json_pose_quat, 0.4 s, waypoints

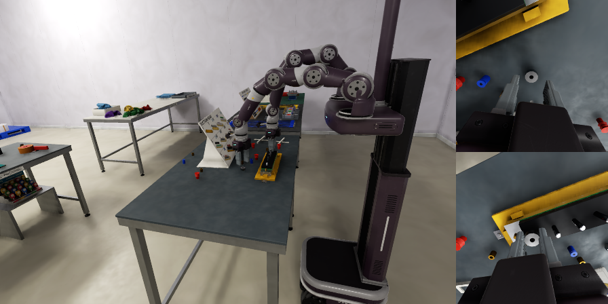R 421 -82 71, 0 0 -100, 17 99 0, 26. L 556 91 56, 0 0 -100, 52 85 0, 45. Base. Camera 244 1208 569, 31 -88 -36, -95 -30 -7
{"right": {"position": [0.421, -0.082, 0.071], "rotation": [0.000, 0.085, 0.996, 0.001], "gripper": 0.026}, "left": {"position": [0.556, 0.091, 0.056], "rotation": [0.000, -0.271, -0.963, 0.000], "gripper": 0.045}, "base": [0.000, 0.000, 0.000]}

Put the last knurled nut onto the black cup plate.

{"right": {"rotation": [0.001, 0.085, 0.996, 0.002], "gripper": 0.000}, "left": {"position": [0.557, 0.091, 0.016], "rotation": [-0.002, -0.260, -0.966, -0.002]}}
